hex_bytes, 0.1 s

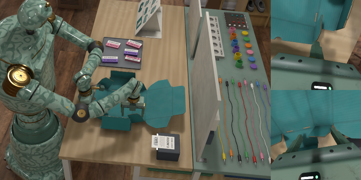R 72 1395 1167, 3 100 0, 100 -3 -6, 94. L -146 1396 1182, 22 97 -13, -10 -11 -99, 0. Base. Camera 1476, 4 72 69, 100 -6 0

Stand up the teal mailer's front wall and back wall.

8027C57D68008008004F489480581A7FC8B880CFFB800800800
